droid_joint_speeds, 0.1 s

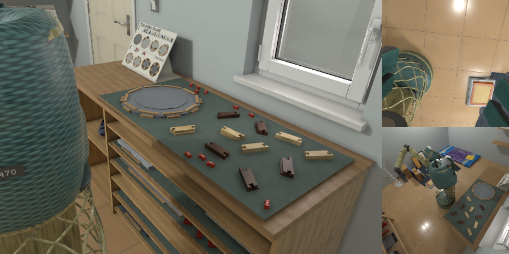R joints 152 51 40 122 -58 -77 51, 578 -268 312, 0 0 -100, 0 -100 0, 112. Torso joints 612. Base. Camera 835 68 625, -77 44 -46, 47 88 5

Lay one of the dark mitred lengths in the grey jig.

[0.01, 0.01, 0.00, 0.00, 0.00, 0.00, 0.00, 0.00, 0.000, -0.306, 0.000, 0.00]
